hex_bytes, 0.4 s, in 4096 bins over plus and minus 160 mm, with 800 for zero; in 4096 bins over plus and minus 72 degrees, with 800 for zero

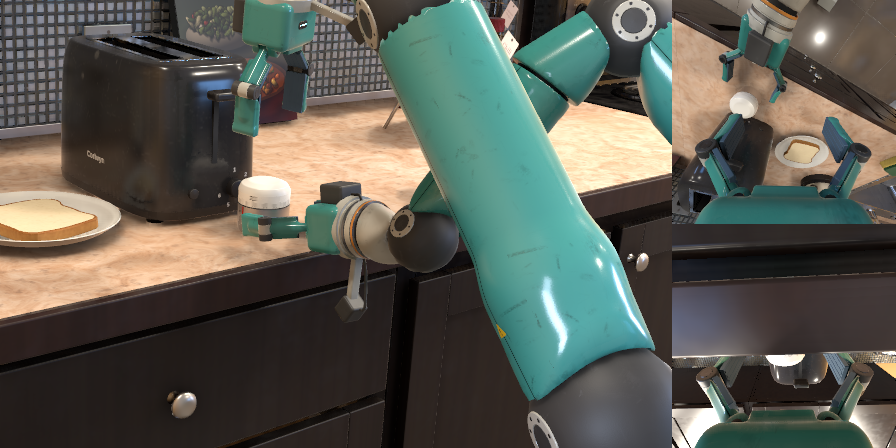R -38 384 1209, -64 19 75, -76 0 -65, 96. L -53 251 1123, -5 99 10, -42 7 -91, 96. Camera 409, 2 31 95, 100 -7 0

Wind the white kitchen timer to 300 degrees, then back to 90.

7EE7F95A07FE80480200080080080080080080000C
